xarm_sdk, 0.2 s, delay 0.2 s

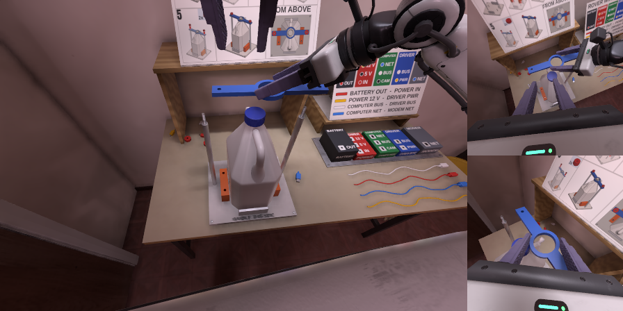R 521 -183 381, 58 50 -65, 66 -75 1, 75. L 402 -78 530, 55 -19 -81, -33 -94 0, 42. Base. Head -11 52. Camera 144 -15 614, 61 -12 -78, -20 -98 0
right.set_servo_cartesian([521.2, -182.8, 381.5, 179.5, -49.8, 41.4])
right.set_gripper_position(499)
left.set_servo_cartesian([401.6, -77.7, 529.5, -179.8, -35.6, -19.7])
left.set_gripper_position(278)
base.move(0.0, 0.0, 0.0)
head.move(-11.4, 51.6)

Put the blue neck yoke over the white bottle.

right.set_servo_cartesian([479.3, -138.5, 379.2, 180.2, -49.8, 44.3])
right.set_gripper_position(432)
left.set_servo_cartesian([401.5, -77.6, 529.7, -179.8, -35.6, -19.7])
base.move(0.0, -0.2, 0.0)
